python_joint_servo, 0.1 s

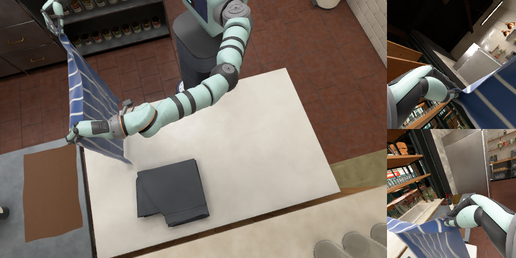R joints 90 24 -22 79 67 -91 123, 614 35 1392, 31 84 -45, 94 -35 0, 0, tips 13 37 105, 18 43 106, 4 43 106. L joints 94 67 -68 49 -40 22 125, 734 363 1390, 80 -28 -53, -50 17 -85, 0, tips 12 -37 104, 18 -41 105, 3 -38 105. Torso joints 307. Base. Camera 539 675 1943, -14 -25 -96, -81 58 -4
right.servo_j([1.563, 0.419, -0.392, 1.386, 1.175, -1.580, 2.152])
right.gripper.move(0.000)
right.move_thumb(0.013, 0.037, 0.105)
right.move_index(0.018, 0.043, 0.106)
right.move_middle(0.004, 0.043, 0.106)
left.servo_j([1.648, 1.166, -1.180, 0.858, -0.704, 0.391, 2.178])
left.gripper.move(0.000)
left.move_thumb(0.012, -0.037, 0.104)
left.move_index(0.018, -0.041, 0.105)
left.move_middle(0.003, -0.038, 0.105)
torso.move(0.307)
base.move(0.000, 0.000, 0.000)

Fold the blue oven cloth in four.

right.servo_j([1.542, 0.421, -0.408, 1.457, 1.190, -1.643, 2.212])
right.move_thumb(0.017, 0.072, 0.085)
right.move_index(0.015, 0.018, 0.092)
right.move_middle(0.004, 0.030, 0.098)
left.servo_j([1.625, 1.245, -1.210, 0.985, -0.697, 0.337, 2.239])
left.move_thumb(0.017, -0.069, 0.085)
left.move_index(0.015, -0.018, 0.092)
left.move_middle(0.004, -0.028, 0.098)
